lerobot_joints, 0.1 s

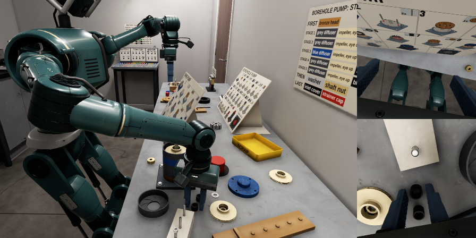R joints 81 58 -103 83 -92 69 -47, 486 -377 20, -1 0 -100, -96 29 1, 28. L joints 116 33 -99 107 -68 89 -108, 404 101 280, 0 0 -100, 0 -100 0, 110. Torso joints 414. Base. Camera 433 -846 457, 1 93 -37, 100 0 1
{"right_j1.pos": 81.2, "right_j2.pos": 58.2, "right_j3.pos": -103.1, "right_j4.pos": 83.3, "right_j5.pos": -92.1, "right_j6.pos": 69.5, "right_j7.pos": -47.0, "right_grip.pos": 26, "left_j1.pos": 115.8, "left_j2.pos": 33.0, "left_j3.pos": -98.5, "left_j4.pos": 107.0, "left_j5.pos": -67.8, "left_j6.pos": 89.4, "left_j7.pos": -107.7, "left_grip.pos": 100, "t1.pos": 413.5, "forward.pos": 0.0, "left.pos": 0.0, "turn_left.pos": 0.0}

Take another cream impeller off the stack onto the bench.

{"right_j1.pos": 82.6, "right_j2.pos": 59.0, "right_j3.pos": -102.6, "right_j4.pos": 84.5, "right_j5.pos": -91.8, "right_j6.pos": 71.3, "right_j7.pos": -47.3, "right_grip.pos": 37, "left_j1.pos": 115.8, "left_j2.pos": 33.1, "left_j3.pos": -98.5, "left_j4.pos": 107.0, "left_j5.pos": -67.8, "left_j6.pos": 89.4, "left_j7.pos": -107.7, "left_grip.pos": 100, "t1.pos": 413.5, "forward.pos": 0.0, "left.pos": -0.1, "turn_left.pos": 0.0}
